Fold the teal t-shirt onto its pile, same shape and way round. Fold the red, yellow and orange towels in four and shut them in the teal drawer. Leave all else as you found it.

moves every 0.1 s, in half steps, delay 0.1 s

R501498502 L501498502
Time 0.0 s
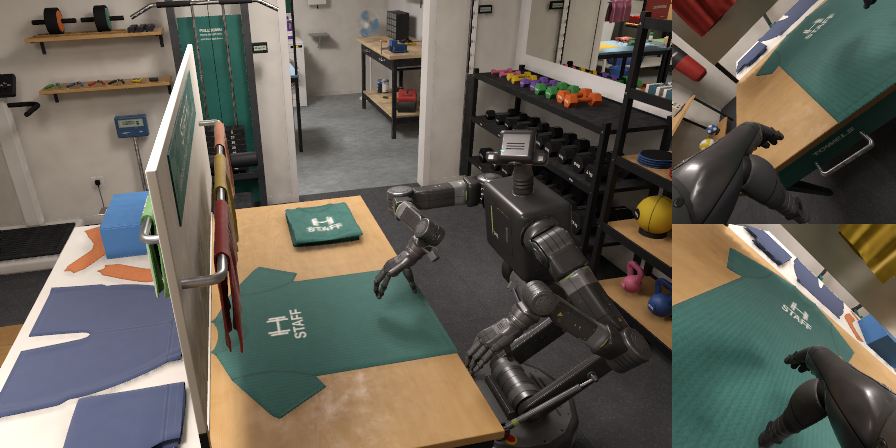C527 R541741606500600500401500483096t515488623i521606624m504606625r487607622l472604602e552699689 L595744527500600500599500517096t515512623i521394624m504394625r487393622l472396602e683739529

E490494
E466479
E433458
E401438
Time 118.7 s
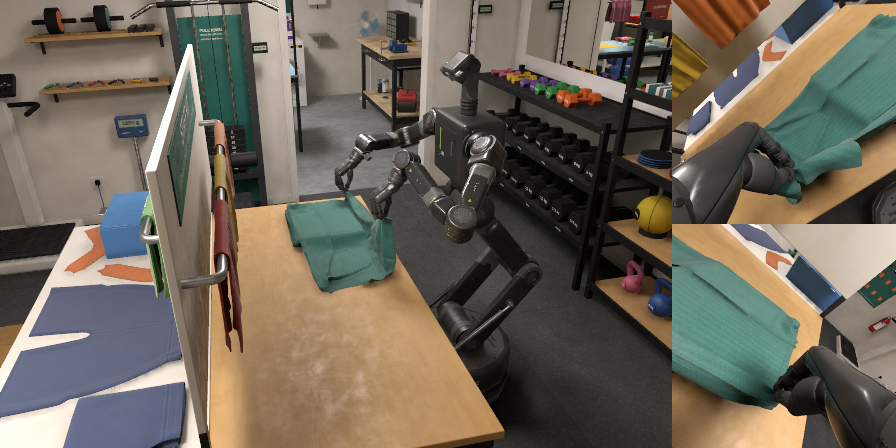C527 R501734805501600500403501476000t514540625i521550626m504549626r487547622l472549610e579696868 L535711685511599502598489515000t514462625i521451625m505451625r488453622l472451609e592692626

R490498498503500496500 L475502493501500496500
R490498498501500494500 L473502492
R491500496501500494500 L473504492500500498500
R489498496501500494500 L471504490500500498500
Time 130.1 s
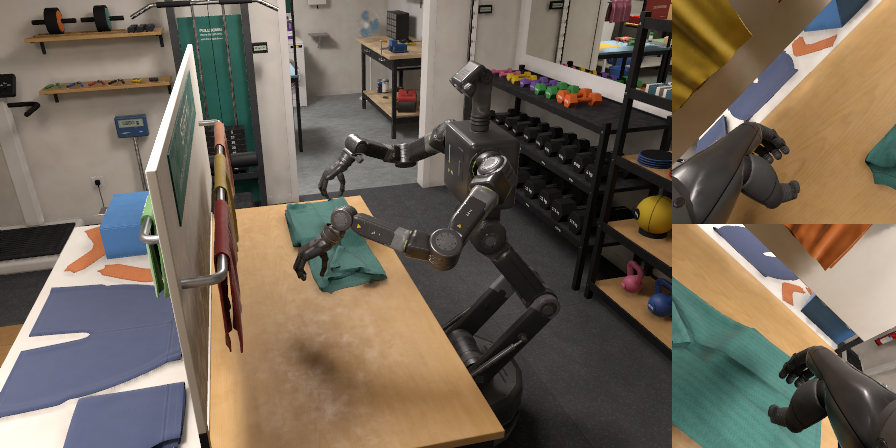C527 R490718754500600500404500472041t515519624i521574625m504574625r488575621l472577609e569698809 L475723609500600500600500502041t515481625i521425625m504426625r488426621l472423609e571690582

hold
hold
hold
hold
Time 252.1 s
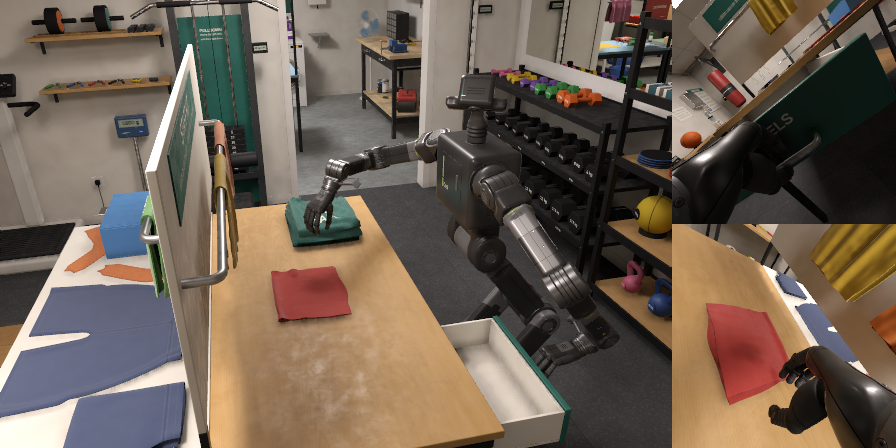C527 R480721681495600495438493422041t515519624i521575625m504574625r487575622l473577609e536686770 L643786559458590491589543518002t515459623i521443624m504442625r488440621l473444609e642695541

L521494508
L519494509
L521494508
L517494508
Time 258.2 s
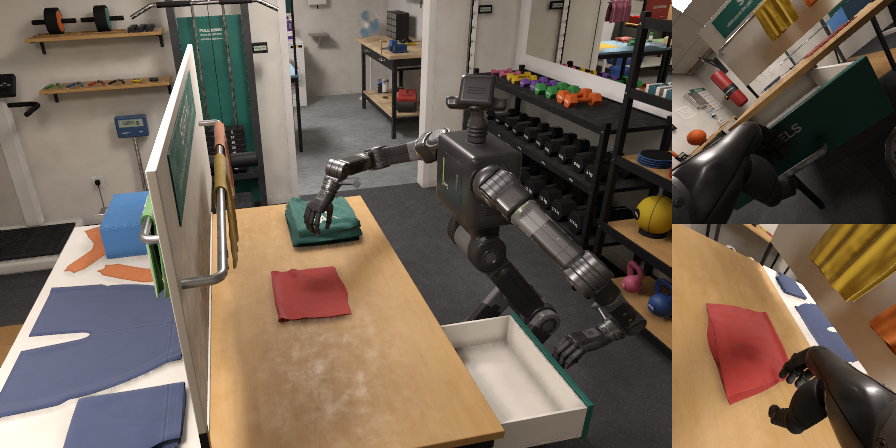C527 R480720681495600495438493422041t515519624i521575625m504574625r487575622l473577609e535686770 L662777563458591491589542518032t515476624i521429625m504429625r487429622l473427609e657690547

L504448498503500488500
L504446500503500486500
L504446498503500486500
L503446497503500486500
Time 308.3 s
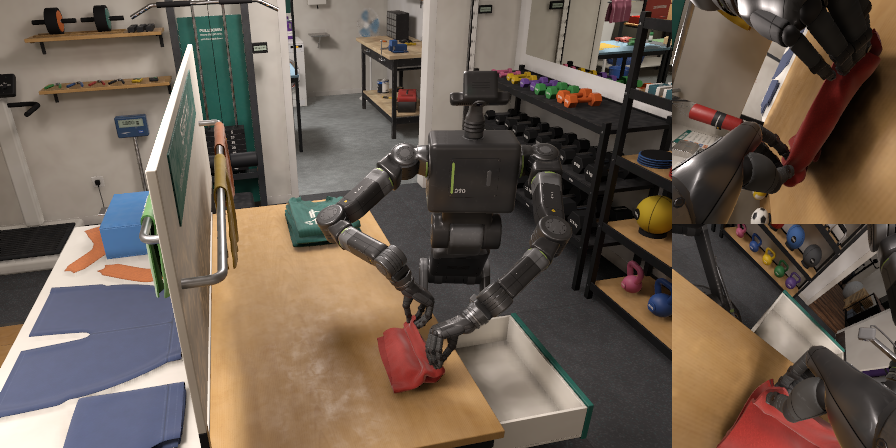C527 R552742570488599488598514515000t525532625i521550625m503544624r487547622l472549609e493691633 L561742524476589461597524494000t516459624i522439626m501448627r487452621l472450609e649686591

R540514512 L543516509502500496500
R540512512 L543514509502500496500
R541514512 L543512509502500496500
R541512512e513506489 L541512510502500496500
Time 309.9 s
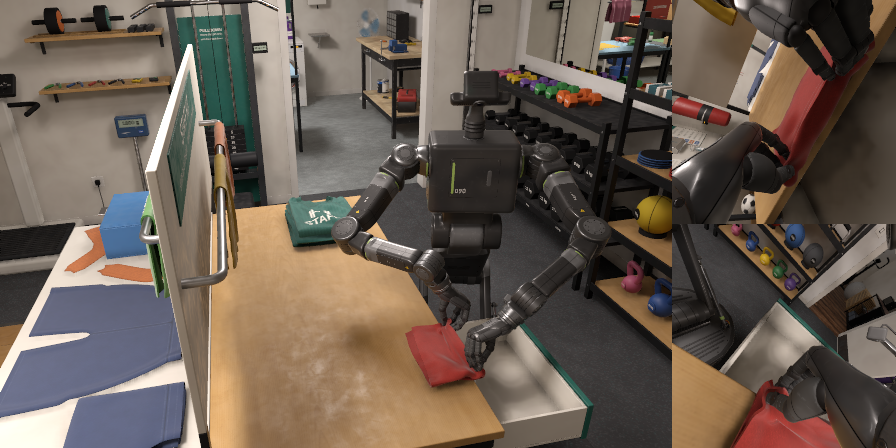C527 R579750576488599488598514515000t525532625i521550625m503544624r487547622l472549609e505699627 L589750531485592463599514494000t517459624i522439626m501449627r487452621l472450609e677687591

hold
hold
hold
R509502505 L512502503
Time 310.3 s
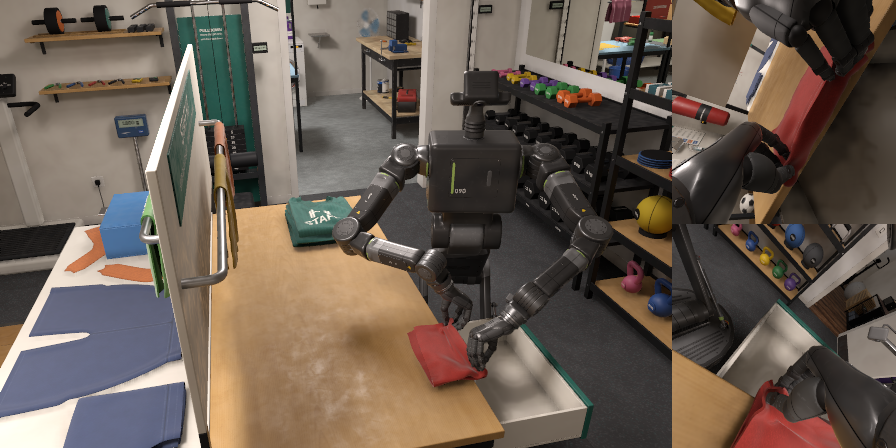C527 R580750576488599488598514515000t525532625i521550625m503544624r487547622l472549609e506700626 L590750531486592464599513494000t517459624i522439626m501449627r487452621l472450609e678687591

R517504506 L519504504e514494500
R523506508 L525506505500500498500e516494500
R525508509 L525506505
R525510509 L527508507
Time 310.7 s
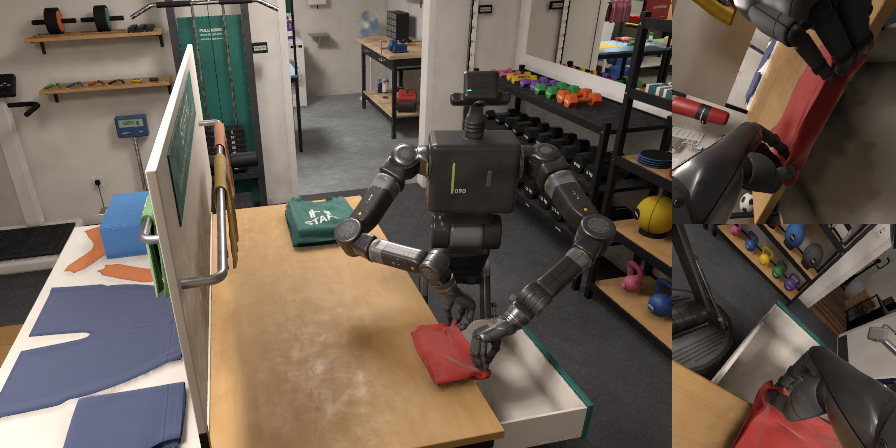C527 R583751577488599488598514515000t525532625i521550625m503544624r487547622l472549609e507700626 L593751532486592464599513494000t517459624i522439626m501449627r487452621l472450609e681686591

R525512509 L527510507502500498500
R525512509 L527512507
R525514509 L527512507500500498500
R525516509 L527514507500498496500
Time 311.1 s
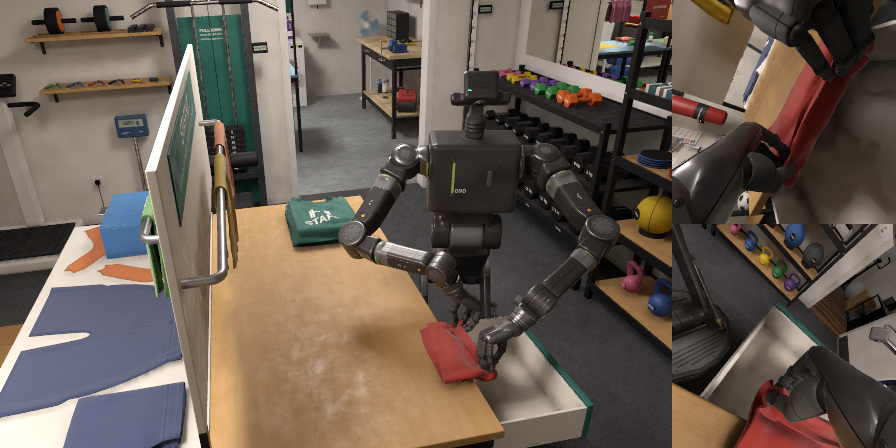C527 R588753578488599488598514515000t525532625i521550625m503544624r487547622l472549609e510702625 L597753533487593465599512494000t517459624i522439626m501449627r487452621l472450609e684687593

R525518509 L525516507
R523520508 L523520506502500496500
R521522508 L523522506
R519526508 L521526506502500496500
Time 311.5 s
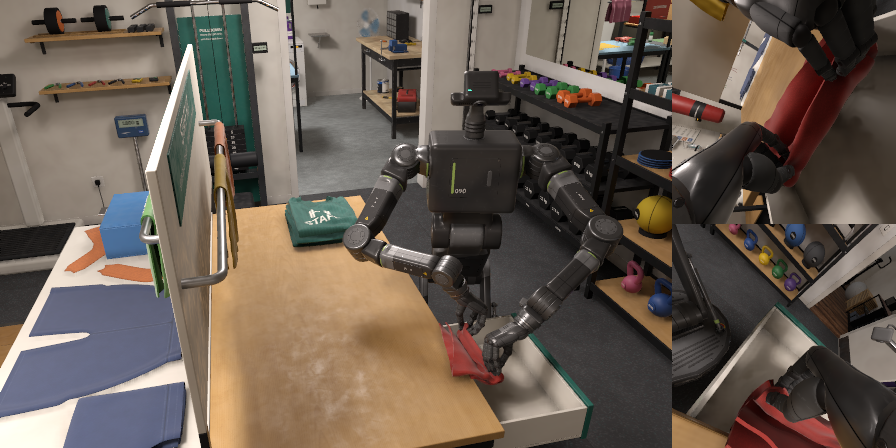C527 R593757579488599488598514515000t525532625i521550625m503544624r487547622l472549609e513705624 L602757534489593465599509494000t517459624i522439626m501449627r487452621l472450609e687689594

R515530506 L519530506
R515534506 L515534504500500496500
R515536506 L515536504502500496500
R515536506 L515536504502500496500
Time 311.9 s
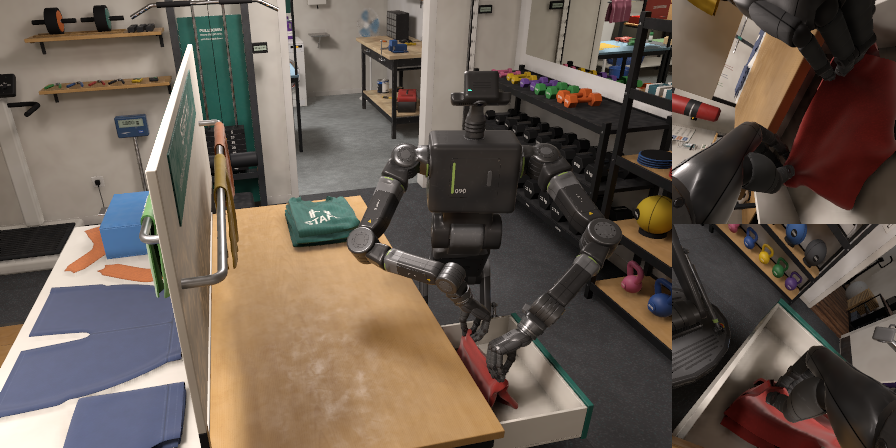C527 R596764580488599488598514515000t525532625i521550625m503544624r487547622l472549609e516708624 L605764534491593465600507494000t517459624i522439626m501449627r487452621l472450609e687692595

R515536506 L515536506502500496500
R517534508 L515532506499500494500e494508503
R517530508 L517528506e498506502
R519524508 L521524506502500496500
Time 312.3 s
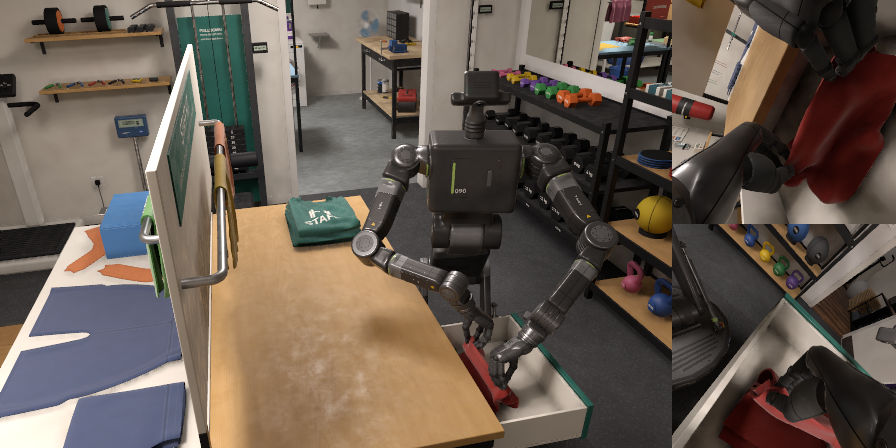C527 R599771581488599488598514515000t525532625i521550625m503544624r487547622l472549609e520711625 L608771535494594465600504494000t517459624i522439626m501449627r487452621l472450609e686695597

R521522508 L523522508
R525518509 L525518505
R527518509 L527516507500500498500
R525516509 L527516507
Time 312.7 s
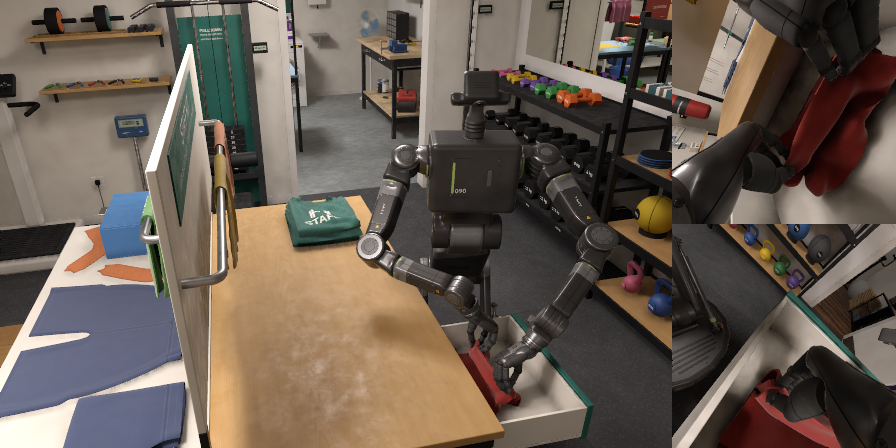C527 R603776582488599488598514515000t525532625i521550625m503544624r487547622l472549609e524713625 L613776536495594466600503494000t517459624i522439626m501449627r487452621l472450609e687697598

R525514509 L527514507500500496500
R525512509 L527512507
R525510509 L527510507
R525508509 L525508507502500498500
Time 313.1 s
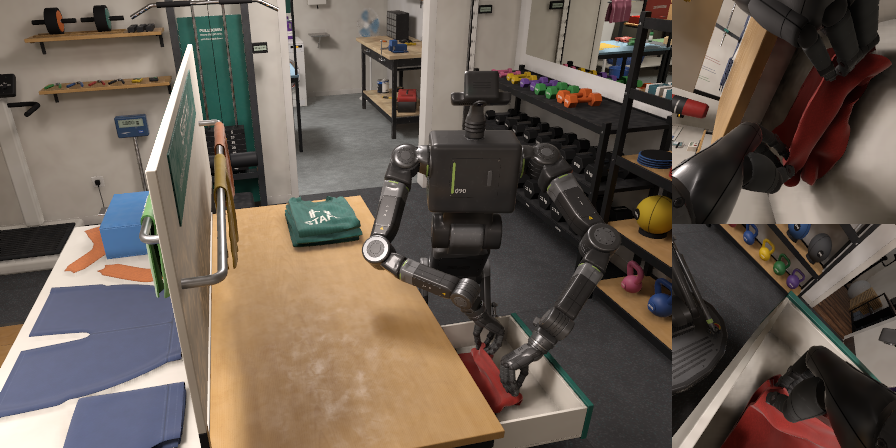C527 R609779583488599488598514515000t525532625i521550625m503544624r487547622l472549609e528715625 L618779537497594466600501494000t517459624i522439626m501449627r487452621l472450609e690698600

R523508510 L523506508
R521506510 L521506506
R517504508 L519506506
R511502507 L515502504
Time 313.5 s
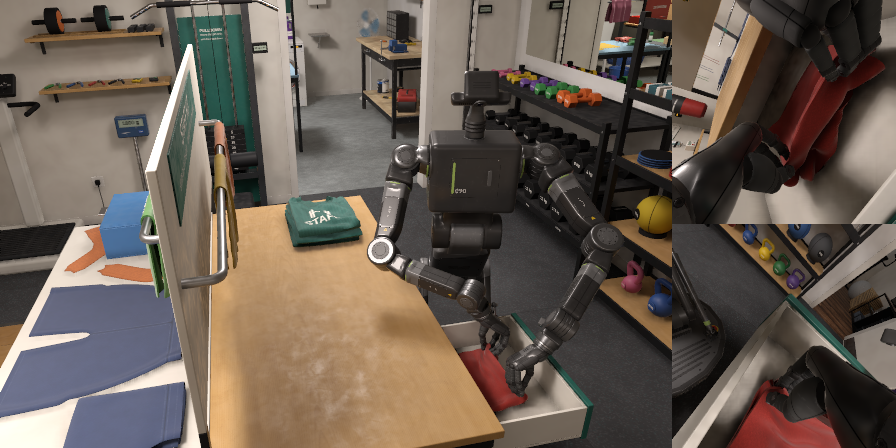C527 R613780584488599488598514515000t525532625i521550625m503544624r487547622l472549609e532716625 L622780538498594467600501494000t517459624i522439626m501449627r487452621l472450609e692699601

hold
hold
hold
R500488504 L502488502500498498500
R500474504502500498500 L502476502500496500500
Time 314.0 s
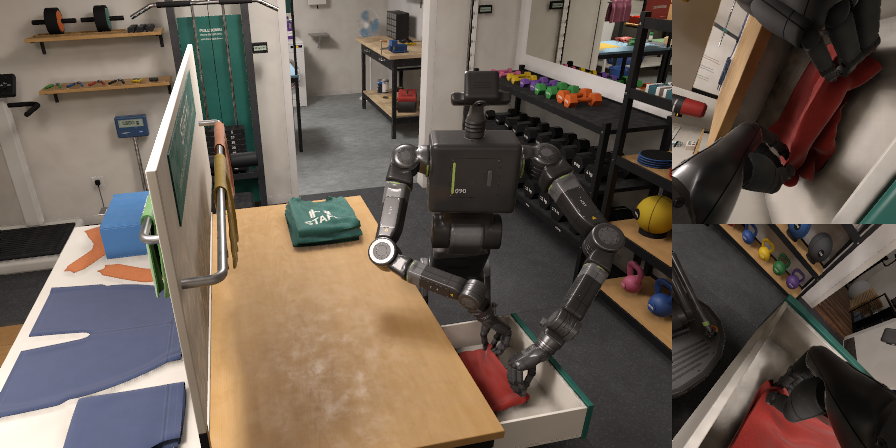C527 R614781584488599488598514515000t525532625i521550625m503544624r487547622l472549609e533716625 L623781538498594467600501494000t517459624i522439626m501449627r487452621l472450609e693699602

R500462502 L502464502500496502500
R500456504 L502458502500496502500e521468492
R500450504500500498500 L500450502498494502500
R498448502502500496500 L500444502498494502500
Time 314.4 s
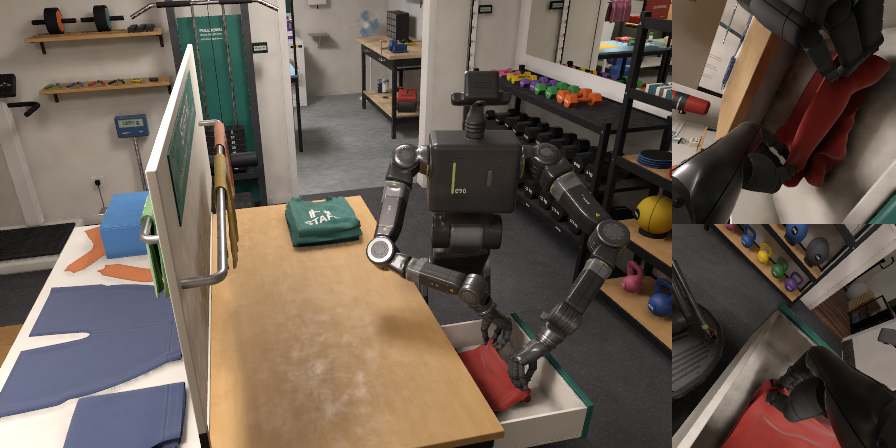C527 R614774584489599489598513515000t525532625i521550625m503544624r487547622l472549609e531715624 L623774539498594467600501497000t517459624i522439626m501449627r487452621l472450609e697694601

R498444502e484480486 L500442502500494502500
R500440504502502498500e486478483 L502440502500494502500
R502438504502502496500 L502438504
R502440504502500496500 L504438504
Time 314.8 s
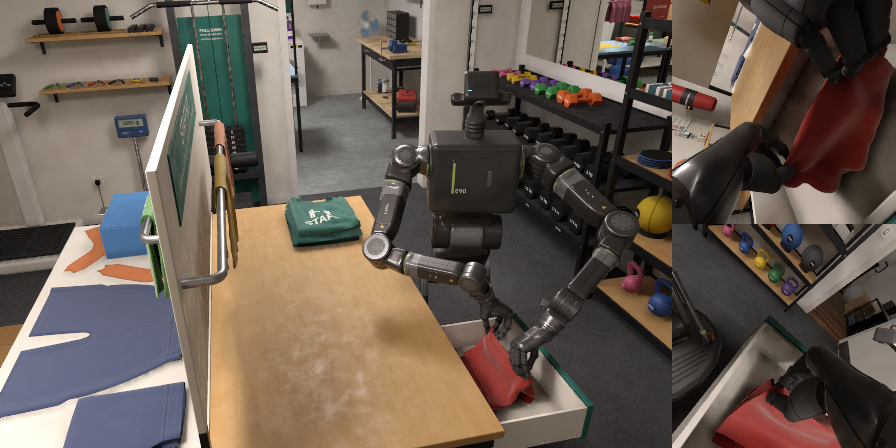C527 R614763584491599489598511515000t525532625i521550625m503544624r487547622l472549609e528711621 L623763538497594466600503501000t517459624i522439626m501449627r487452621l472450609e702687599

R505442506502500496500 L506440503
R507444505 L506444503
R507446505502500496500 L508448503
R507452505 L508452503
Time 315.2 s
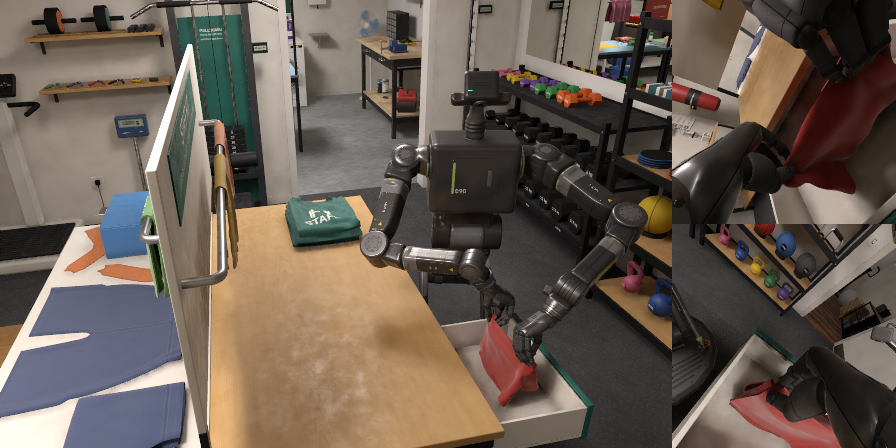C527 R615751584494599490599508515000t525532625i521550625m503545624r487547622l472549609e527708619 L624751539497594466600503501000t517459624i522439626m501449627r487452621l472450609e706681600

R507460505 L506460503e512476501
R507466505502502498500 L506466503e510480501
R504480504 L502480504e506490501
R500492504 Le502496500
